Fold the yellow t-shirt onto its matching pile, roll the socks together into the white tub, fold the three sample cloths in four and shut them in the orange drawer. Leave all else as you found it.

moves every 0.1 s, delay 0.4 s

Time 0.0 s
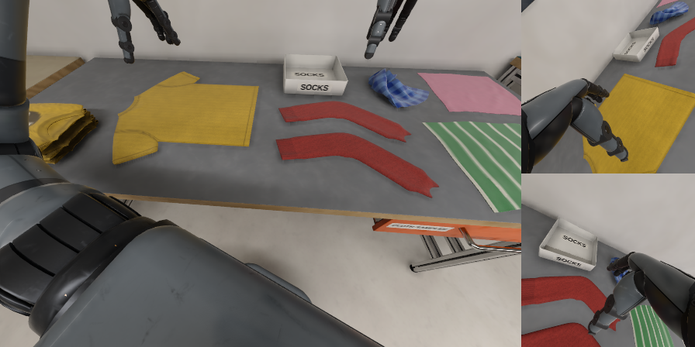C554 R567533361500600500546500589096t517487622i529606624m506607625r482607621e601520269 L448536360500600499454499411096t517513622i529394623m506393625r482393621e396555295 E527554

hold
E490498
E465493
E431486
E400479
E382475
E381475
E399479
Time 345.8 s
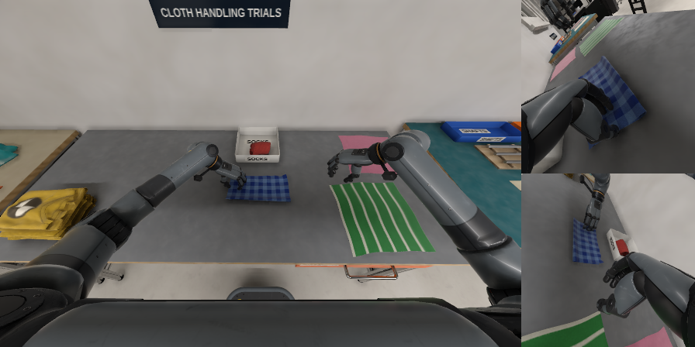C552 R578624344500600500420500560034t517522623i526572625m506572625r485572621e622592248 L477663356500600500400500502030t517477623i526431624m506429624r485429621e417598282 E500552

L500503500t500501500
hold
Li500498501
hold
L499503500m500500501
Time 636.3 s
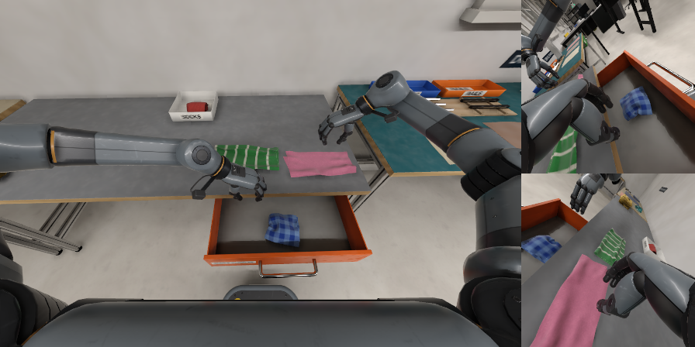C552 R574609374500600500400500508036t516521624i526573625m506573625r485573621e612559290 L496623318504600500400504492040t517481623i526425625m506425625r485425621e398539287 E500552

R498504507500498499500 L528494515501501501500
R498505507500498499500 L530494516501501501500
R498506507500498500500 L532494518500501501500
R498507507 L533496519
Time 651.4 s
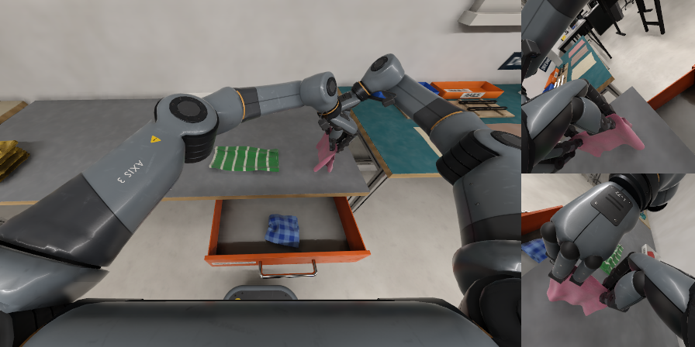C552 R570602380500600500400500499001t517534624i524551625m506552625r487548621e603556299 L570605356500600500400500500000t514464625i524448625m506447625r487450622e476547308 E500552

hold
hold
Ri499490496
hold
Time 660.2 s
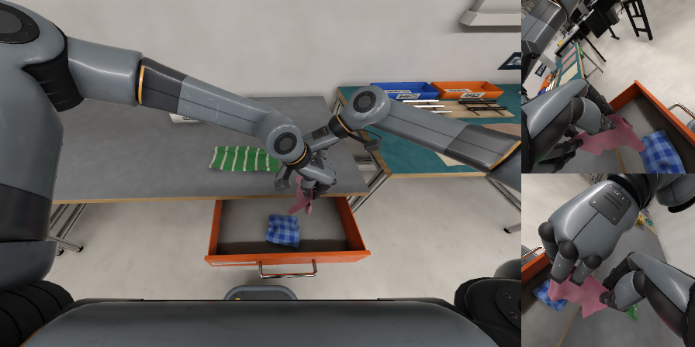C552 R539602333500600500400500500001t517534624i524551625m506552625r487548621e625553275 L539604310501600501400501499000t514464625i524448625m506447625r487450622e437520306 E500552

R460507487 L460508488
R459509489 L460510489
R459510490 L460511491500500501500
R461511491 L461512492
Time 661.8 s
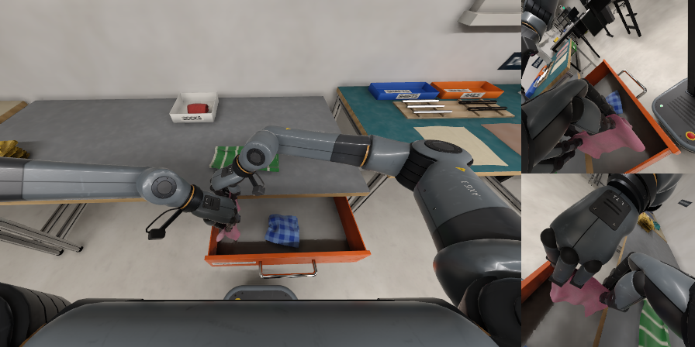C552 R480622318500600499400500500001t517534624i524551625m506552625r487548621e590566304 L480625294501600500400501500000t514464625i524448625m506447625r487451622e387532268 E500552

L498503500
hold
hold
hold
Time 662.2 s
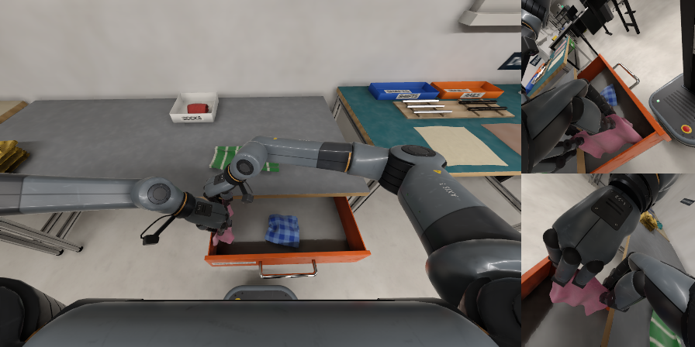C552 R474629317500600499400500500001t517534624i524551625m506552625r487548621e584570305 L474632294500600500400500500000t514464624i524448625m506447625r487451622e385535264 E500552

hold
hold
hold
R500500500
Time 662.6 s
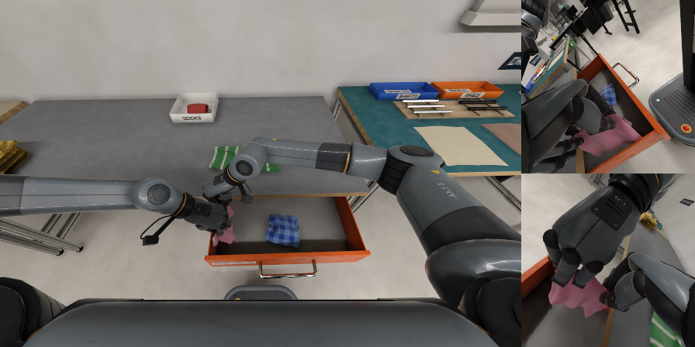C552 R473629317500600500400500500001t517534624i524551625m506552625r487548621e583571305 L473632294500600500400500500000t514464624i524448625m506447625r487451622e385535264 E500552

hold
hold
hold
hold
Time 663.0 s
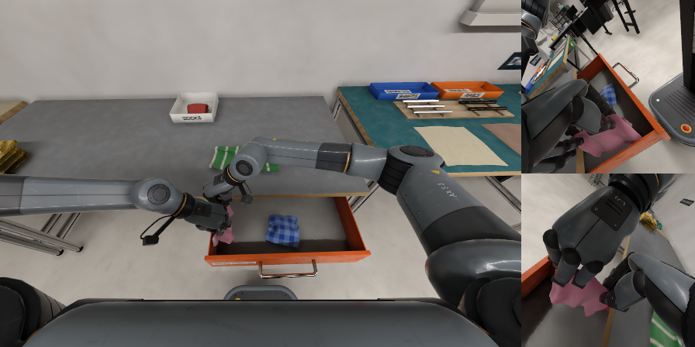C552 R473629317500600500400500500001t517534624i524551625m506552625r487548621e583571305 L474632294500600500400500500000t514464624i524448625m506447625r487451622e385535264 E500552

hold
hold
hold
hold
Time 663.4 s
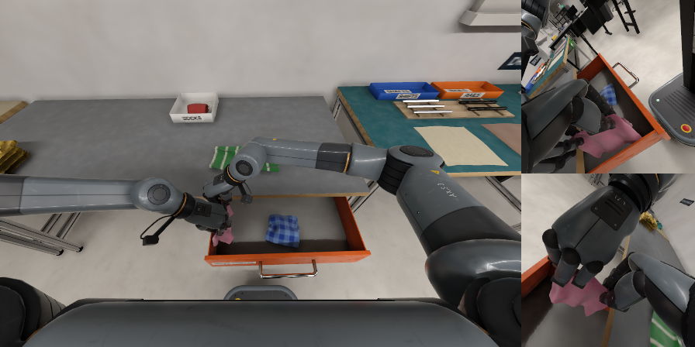C552 R473629318500600500400500500001t517534624i524551625m506552625r487548621e583571305 L474632294500600500400500500000t514464624i524448625m506447625r487451622e385535264 E500552

hold
R499505500 L498505500
R497510500 L497510500
R497513500500499500500 L497513500
R498514500 L497514500499499500500
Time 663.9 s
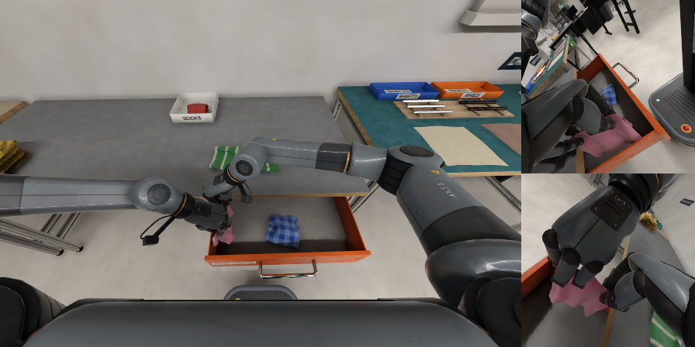C552 R473629317500600500400500500001t517534624i524551625m506552625r487548621e583571305 L474632294500600500400500500000t514464624i524448625m506447625r487451622e385535264 E500552

R499515499 L498514500
R499515499 L499515500
R500515500e498504499 L500515500
R502515500 L502514500
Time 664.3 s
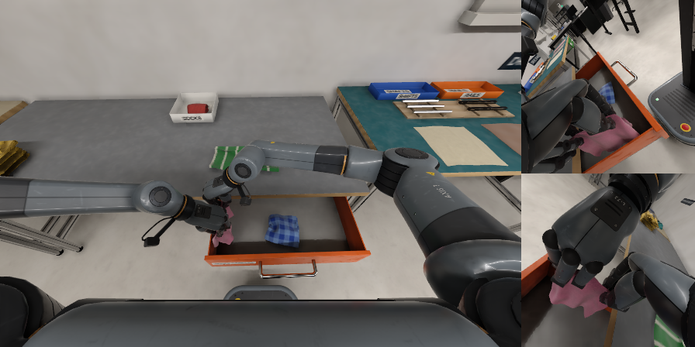C552 R472633318500600500400500500001t517534624i524551625m506552625r487548621e582573305 L473636294500600500400500500000t514464624i524448625m506447625r487451622e385537265 E500552

R507513500501500501500 L507513500500500501500
R513513500501500503500 L514513500500500502500
R518513500500500504500 L519512500500500503500
R521513500499500504500 L522512500500500503500e528496540
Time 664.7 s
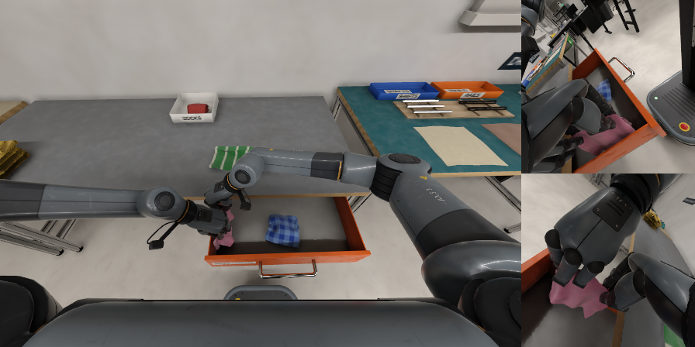C552 R472640317500600500400500499001t517534624i524551625m506552625r487548621e580575304 L472642294500600499400500499000t514464624i524448625m506447625r487451622e386540268 E500552

R520513500500500504500 L520513500500500504500e533491542
R518514500500500504500 L518513499500500504500e539489541
R517515500500500504500 L518514499500500504500e546486541
R516515500500500504500 L518514499500500504500
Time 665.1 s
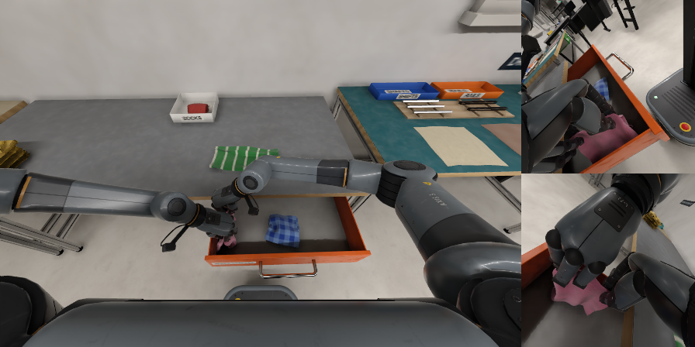C552 R477645317497600500400497499001t517534624i524551625m506552625r487548621e586579301 L477648294497600499400497499000t514464624i524448625m506447625r487451622e391543278 E500552

R517515500500500505500 L517514499500500505500
R517514500500500505500 L516514499500500505500
R516514500500500505500 L515514499500500505500e561491520
R514514499500500505500 L515513500500500505500e553497513
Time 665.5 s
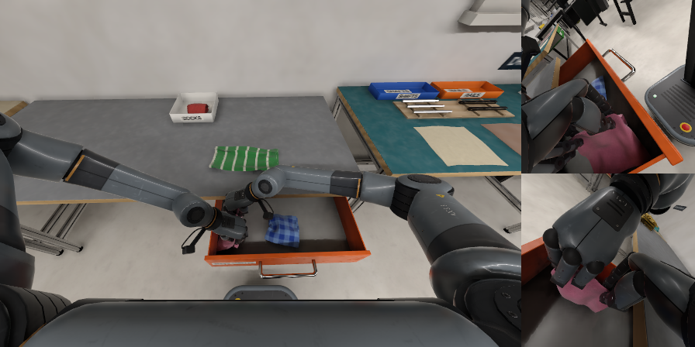C552 R484651318491600500400491499001t517534624i524551625m506552625r487548621e593583295 L485654294491600499400491499000t514464624i524448625m506447625r487451622e408538296 E500552

R514514500500500505500 L514513500501500505500e534505508
R514513500500500505500 L514513500501500505500e517512505
R513513500500500505500 L512513501500500505500e514512504
R513512499500500504500 L511512500500500505500e519511503
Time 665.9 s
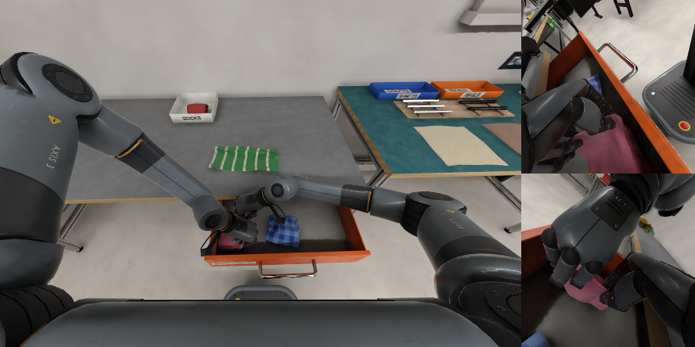C552 R491657318483599500401483499001t517534624i524551625m506552625r487548621e599589287 L491660294484599499401484499000t514464625i524448625m506447625r487451622e433532308 E500552

R511510500500500504500 L511510500501500504500e521508502
R511510500500500504500 L510509499501500503500e519507501
R509509499500500503500 L509508499500500503500e517504501
R508507500500500503500 L508507499500500503500e517505500
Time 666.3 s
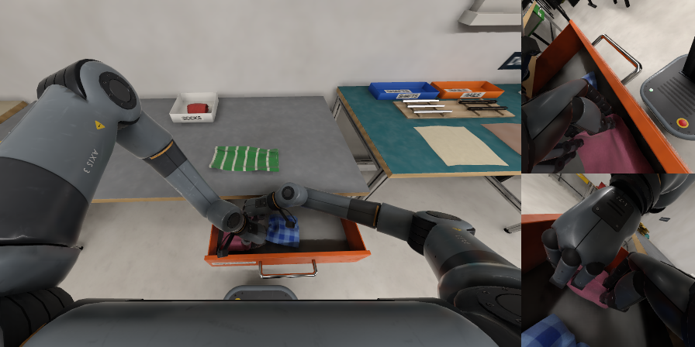C552 R497663318476597500403476499001t517534624i524551625m506552625r487548621e603595279 L497666294476597499403476499000t514464625i524448625m506447625r487451622e445536311 E500552

R504504500 L505504499e510502500
R502502500 L502501500
Lm500507497
hold
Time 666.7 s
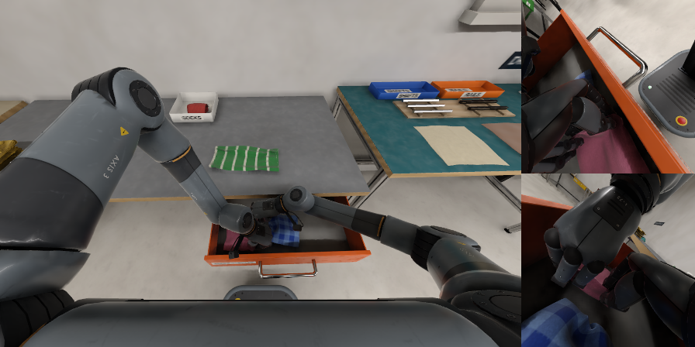C552 R501667318470596500404470499001t517534624i524551625m506552625r487548621e604599272 L501670294470596499404470499000t514464625i524448625m506447625r487451622e453538312 E500552

hold
hold
hold
hold
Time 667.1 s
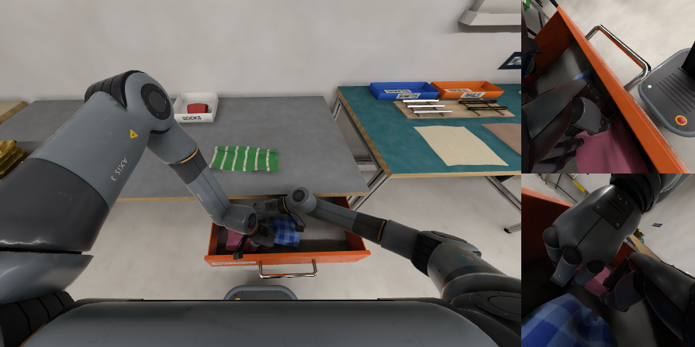C552 R503668318469595499405469499001t517534624i524551625m506552625r487548621e604600270 L503671294469595499405469499001t514464625i524448625m506447625r487451622e456539312 E500552

hold
Rt501514495i499493497m500498498r500503500 Lt504482494i499508497m500504498r500499500
R499499500500500499500t501503498i500505500m500507499r499508500 L500500500500500499500t503496497i500497499m500495499r499489501
R499499500500501498500t500492500i501516500m500516500r498518500 Lt502509499i501485501m500485500r498481500
R499499499t500488501i501513500m500513500r498522501 L499499500500501499500t502514500i502482500m500485500r499485499
R500499499500500499500t500487501i501516500m500512500r499515500 L499499500500501498500t501515500i502484499m500487499
R500498500501500498500t500493500i501509500m500506500 L500499500t500507500i501492499m500495499r499494499
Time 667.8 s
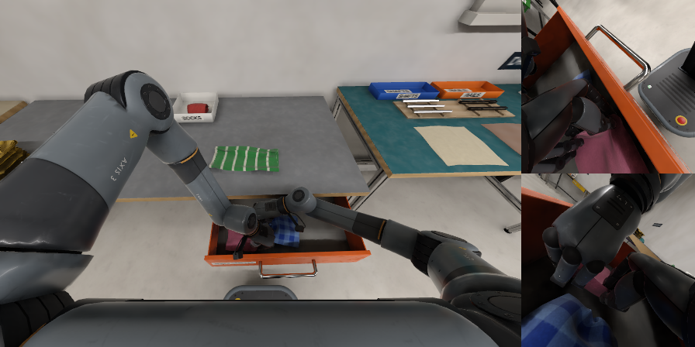C552 R503668318469595499405469499001t517534623i524551625m506552625r487548621e604600270 L503671294469595499405469499001t514464625i524448625m506446625r487451622e456539312 E500552

Rt500498500i500505500 L500499500500500499500i500498500m500498500
R500499500500500499500 L500499500500500499500
hold
hold
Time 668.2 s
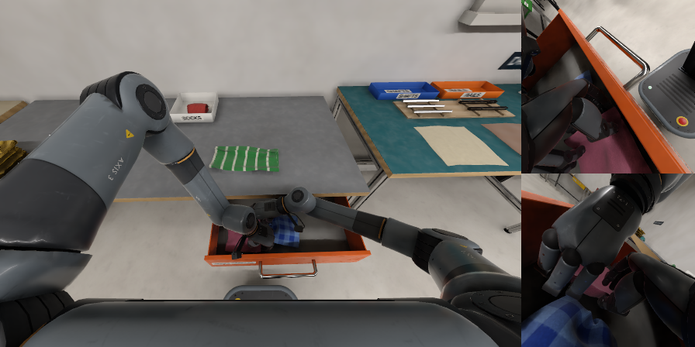C552 R502668317471596500404471500026t517525624i525566625m506568624r485570622e604599272 L503671294471596500404471500028t517475624i525431625m506431625r486434621e453540312 E500552

hold
R502496500500500499500 L503497500501500499500
R505493500500500498500 L505493500501500498500
R506490500500500497500 L506490500500499497500
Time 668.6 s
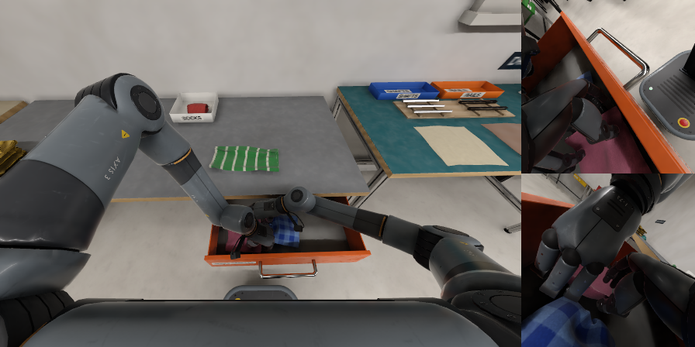C552 R502668318473596500404473500032t517522624i526571625m506571624r485571621e605598273 L503670294473596500404473500032t517478624i526429625m506429625r485429621e452540312 E500552

R505489500499500497500 L505488500500499496500
R504487500499500495500 L504487500500500495500
R503485500500500493500 L503485500500501494500
R502482501500500493500 L501483500500500493500
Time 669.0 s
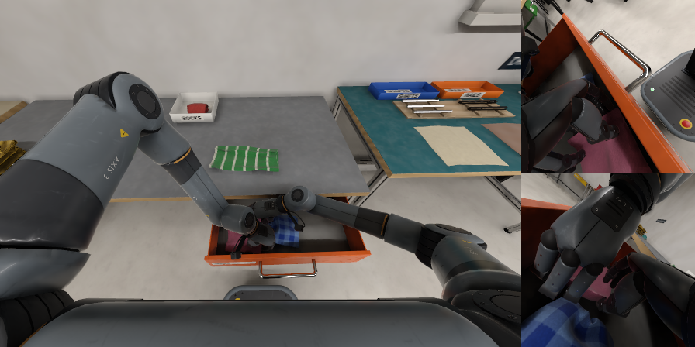C552 R504666318474597500403474500032t517522624i526571625m506571624r485571621e606597273 L504669294474597501403474500032t517478624i526429625m506429625r485429621e451539312 E500552

R500480500500500492500 L500481500500500492500
R498478500500500491500 L499478500500500491500
R497476500500500491500 L497476500500500491500
R496474500499499492500 L496475500500500492500
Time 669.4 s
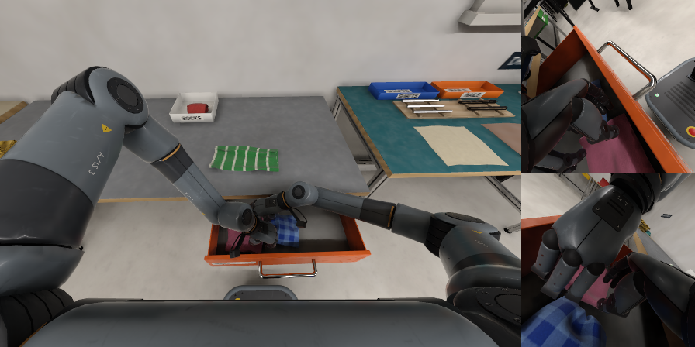C552 R506661318481598500402481500032t517522624i526571625m506571624r485571621e608590278 L506663294481598500402481499032t517478624i526429625m506429625r485429621e444538311 E500552

R497472500499500494500 L495474500500500493500
R501471500500500496500 L491471501
R506470501 L486470501
R511469503 L479469503
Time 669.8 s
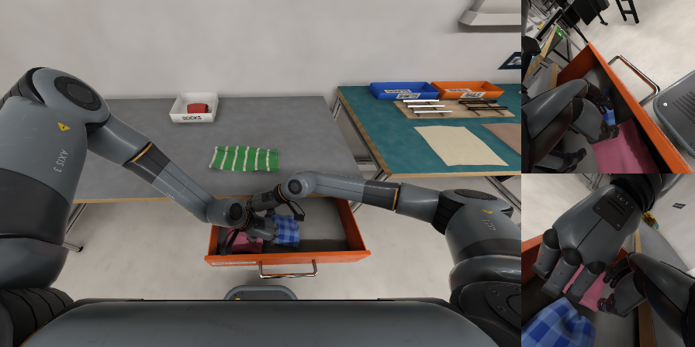C552 R506652317494600500400494500032t517522624i526571625m506571624r485571621e609579286 L506654294494600501400494499032t517478624i526429625m506429625r485429621e428538307 E500552

R514471504 L474471505
R509482502 L481482503
R503494500 L493494501
hold
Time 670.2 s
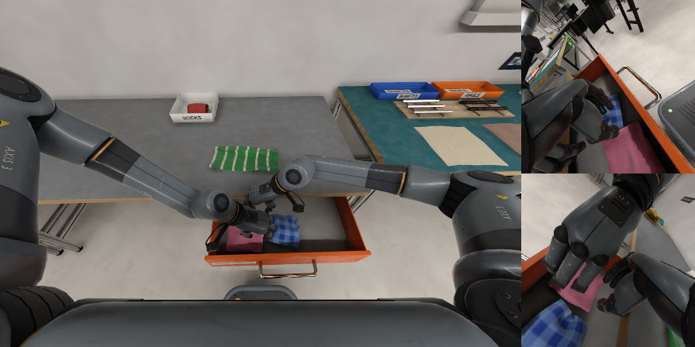C552 R507639318500600500400500500032t517522624i526571625m506571624r485571621e610571289 L503642294500600501400500499032t517478624i526429625m506429625r485429621e416531300 E500552

R501500501
hold
hold
R502496500t500495500i500505500m500505500r500505500 L493496500500501500500t500505500i500495500m500496500r500495500
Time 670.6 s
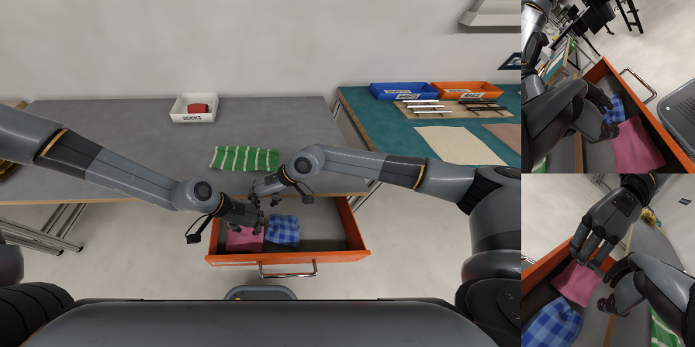C552 R511631319500600500400500500032t517522624i526571625m506571624r485571621e613567288 L495633296500600501400500499032t517478624i526429625m506429625r485429621e408524293 E500552

R505492502t500491500i501509500m500509500r499509500 L488492502t500509500i501491500m500491500r499491500
R506490503 L484490505
R507490504 L482490506e481499480
R509490505i500501500 L478490511e476504475
